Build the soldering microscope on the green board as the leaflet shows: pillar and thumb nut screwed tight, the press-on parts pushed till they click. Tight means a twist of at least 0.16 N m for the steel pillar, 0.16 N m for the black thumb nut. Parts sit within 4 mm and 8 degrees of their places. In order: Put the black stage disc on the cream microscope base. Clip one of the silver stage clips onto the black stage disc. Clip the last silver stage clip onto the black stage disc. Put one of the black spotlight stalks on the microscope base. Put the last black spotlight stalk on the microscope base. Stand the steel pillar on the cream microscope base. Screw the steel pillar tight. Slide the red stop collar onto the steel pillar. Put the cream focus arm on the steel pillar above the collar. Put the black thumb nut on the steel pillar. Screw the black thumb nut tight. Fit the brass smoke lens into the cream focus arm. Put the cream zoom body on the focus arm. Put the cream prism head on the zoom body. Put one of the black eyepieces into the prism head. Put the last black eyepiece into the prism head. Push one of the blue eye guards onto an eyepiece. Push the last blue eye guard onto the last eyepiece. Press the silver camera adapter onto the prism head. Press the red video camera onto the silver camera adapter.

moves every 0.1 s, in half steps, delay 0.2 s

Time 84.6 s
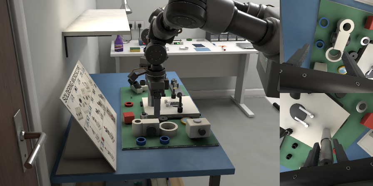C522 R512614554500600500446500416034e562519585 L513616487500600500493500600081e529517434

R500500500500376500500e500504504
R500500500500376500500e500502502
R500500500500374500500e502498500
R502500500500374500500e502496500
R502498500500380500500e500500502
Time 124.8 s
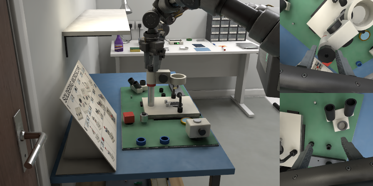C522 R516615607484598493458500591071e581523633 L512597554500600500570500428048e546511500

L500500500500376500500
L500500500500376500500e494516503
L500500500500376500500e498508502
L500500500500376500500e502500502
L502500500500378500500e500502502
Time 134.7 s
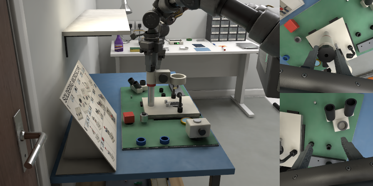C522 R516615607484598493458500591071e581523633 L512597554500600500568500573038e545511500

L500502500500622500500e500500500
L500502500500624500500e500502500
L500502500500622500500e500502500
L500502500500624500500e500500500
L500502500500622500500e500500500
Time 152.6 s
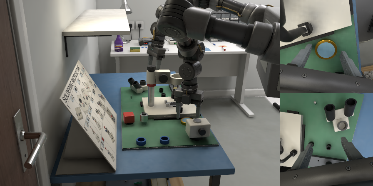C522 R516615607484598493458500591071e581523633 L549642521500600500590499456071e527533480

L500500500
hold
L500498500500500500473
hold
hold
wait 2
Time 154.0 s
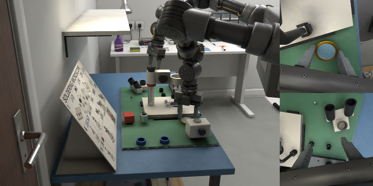C522 R516615607484598493458500591071e581523633 L549642521500600500590500456053e527533480

L507390513500524502500e528404487
L508384521500524500500e534404488
L506382535500526500500e543406495
L505386547500526500500e546416505
L500398564498526500500e548432522
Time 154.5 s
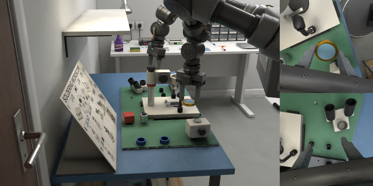C522 R516615607484598493458500591071e581523633 L550620524499600500582501443053e532515477

L495412580498526500500e548448540
L483436597500526500500e547472560
L473458606500526502500
L464486597500524502500
L464504580500524502500
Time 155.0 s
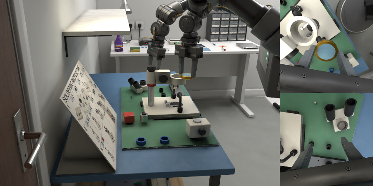C522 R516615607484598493458500591071e581523633 L548598542499600500567500426053e544500484

L472522551502516500500
L485530526502508500500
L493524507
hold
hold
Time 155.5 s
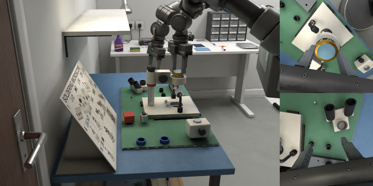C522 R516615607484598493458500591071e581523633 L542601557499600500556501417053e549504498

hold
hold
L500502498
L498506498
L500508498
L500510500
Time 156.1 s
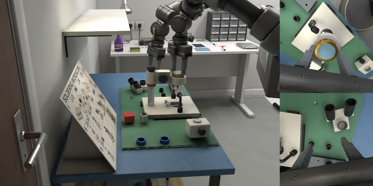C522 R516615607484598493458500591071e581523633 L542602557498600500556501417053e549505499

L500510500
L500510500
L500506498
hold
hold
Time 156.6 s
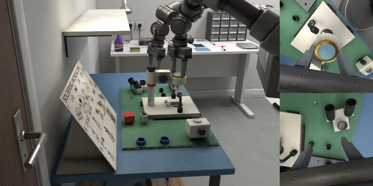C522 R516615607484598493458500591071e581523633 L542604557498600500556501417053e548506499

L500500500
hold
L500500500500500500510
L500500500500500500508
hold
hold
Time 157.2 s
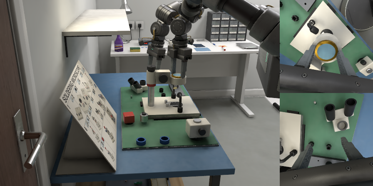C522 R516615607484598493458500591071e581523633 L542604556498600500556501417053e548507499

L500486500
L502462500
L504440482500492498500
L510430453500478496500
L512444419501466494500
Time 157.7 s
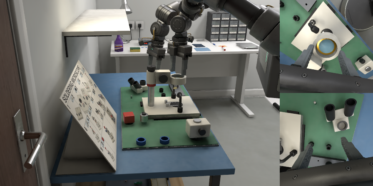C522 R515616607484598493458500591071e581523633 L542600557499600500556501417061e548505498

L512470395501460492500
L514500383499458492539
L514522381499458492500
L514538385499460492500e458518398
L515548387497460490500e461526403
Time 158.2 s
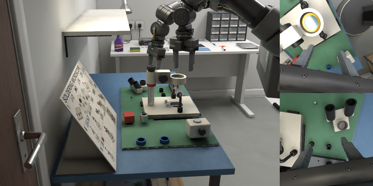C522 R516615607484598493458500591071e581523633 L545592535503600501578498437062e543498478

L515554391497460490500
L515560393497460492500
L514566397495460491500
L515572403495460491500
L516572415495460491500
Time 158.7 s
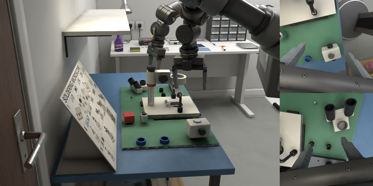C522 R516615607484598493458500591071e581523633 L548604508510599502594491467100e533505454

L516568433495460491500e482552450
L511552455491444493500
L507526479487414494500
L502506496482390498500
L502498500480380498500e502494502
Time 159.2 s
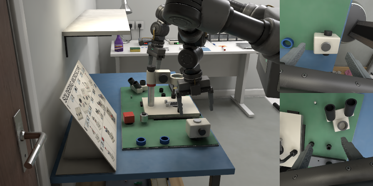C522 R515615607484598493458500591071e581523633 L551620492516599502598484507100e528518440

L500500500480380498500
L500500500480378498500
L500500500480378498500
L500498500480380498500e502496502
L502508498484398496500
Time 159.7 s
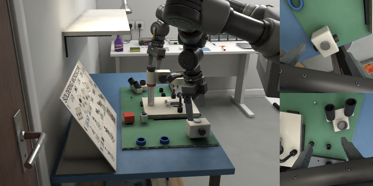C522 R516615607484598493458500591071e581523633 L552620491516599502545491589100e527519439

L506522499490436497500
L506526497494470497500
L502516498498490498500
hold
hold
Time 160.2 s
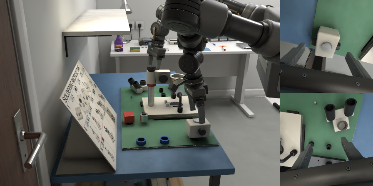C522 R516615607484598493458500591071e581523633 L552624491517599502486500599100e527521439

hold
L504518498
L506536499
L510552499
L510554501e487540523
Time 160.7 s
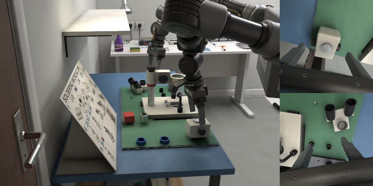C522 R516615607484598493458500591071e581523633 L553626491518598503486500599100e526523439

L510548501
L506534503500502502500
L504518500
L502508500
hold
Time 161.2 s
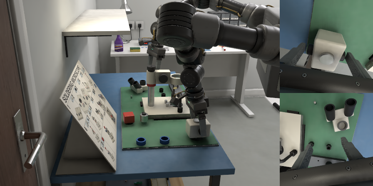C522 R516615607484598493458500591071e581523633 L555637491517598502487500599100e523532443

hold
L500500500500500500473
hold
hold
hold
hold
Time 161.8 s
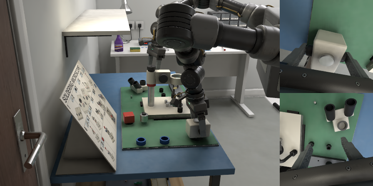C522 R516615607484598493458500591071e581523633 L555637491517599502487500599086e523533444

hold
L500488500
L500472502
L500446516
L498426532500502500500
L496410554
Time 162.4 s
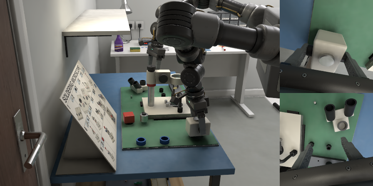C522 R515616607484598493458500591071e581523633 L555634491517599502487500599085e523531443

L494408568500502500500
L493412580500504500500e526430553
L490420581e527438558
L490422587e529444560
L489424589502502502500e529452560
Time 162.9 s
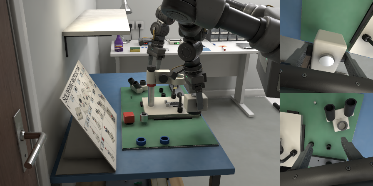C522 R515615607484598493458500591071e581523633 L553614506517598501489500599085e528516451

L487430591e530458566
L485434593502504502500e532464570
L482442599e533472576
L482448603500504500500e537478583
L480458604e538488589
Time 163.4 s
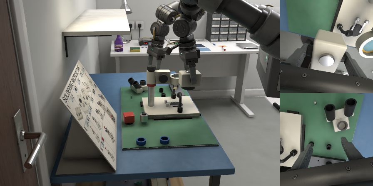C522 R516615607484598493458500591071e581523633 L550598528516599501491500600085e535504466

L480470600500502502500e538496589
L479488590502502502500e532508584
L483504575e526516574
L489520545502502502500e512522548
L493524523e503520527
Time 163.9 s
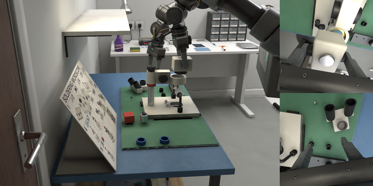C522 R516615607484598493458500591071e581523633 L545591552516599500494501600085e544502488

L498520504e497512510
L498506500e498504502
L500498498500500500500e500498500
Le500498500
hold
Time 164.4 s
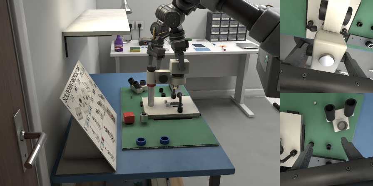C522 R515615607484598493458500591071e581523633 L544595557515599501494500600085e545506495

L500498498
L500500498
L500502498
L500506500
L500512500
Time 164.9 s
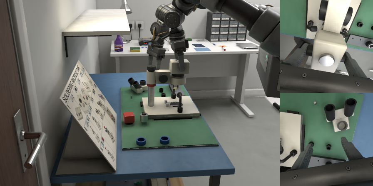C522 R515616607484598493458500591071e580523633 L544596556516599501494500600085e545506495

L500520500
L500518500
hold
hold
L502498498
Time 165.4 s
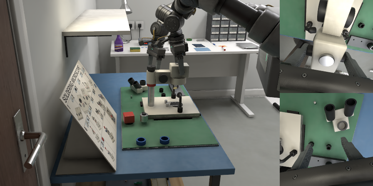C522 R515616607484598493458500591071e581523633 L544600557516599501494500600085e543509495

hold
hold
L500500500500498500510
hold
hold
hold
